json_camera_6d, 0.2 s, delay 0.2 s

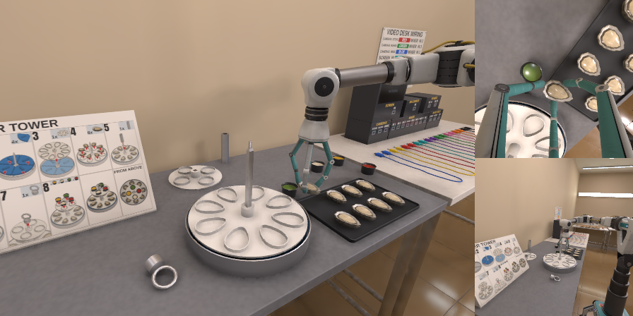R 207 81 773, -2 92 38, 61 31 -73, 44, tips 0 -28 199, 25 14 199, -25 14 199. Base. Camera 1253, 1 -92 -38
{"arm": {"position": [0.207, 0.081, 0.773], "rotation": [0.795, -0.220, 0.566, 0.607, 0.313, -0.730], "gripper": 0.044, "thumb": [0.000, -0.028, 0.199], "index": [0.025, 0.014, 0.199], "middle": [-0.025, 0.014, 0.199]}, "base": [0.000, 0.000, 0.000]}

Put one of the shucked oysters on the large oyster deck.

{"arm": {"position": [0.101, 0.026, 0.775], "rotation": [0.659, -0.283, 0.697, 0.752, 0.263, -0.604], "gripper": 0.029, "thumb": [0.000, -0.023, 0.198], "index": [0.017, 0.010, 0.197], "middle": [-0.016, 0.010, 0.197]}, "base": [0.000, 0.000, 0.000]}
